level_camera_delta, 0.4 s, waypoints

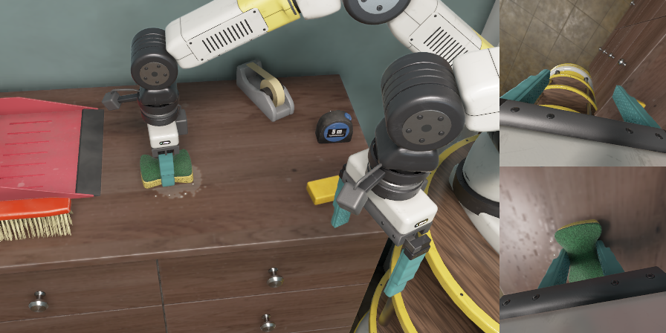R -123 792 706, 0 100 1, -23 -1 97, 46. L 186 609 409, 0 100 0, -48 0 88, 110. Camera 810, 4 74 67, 100 -5 0

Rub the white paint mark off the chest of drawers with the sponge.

R534503440499500500498 L500500499500500500500
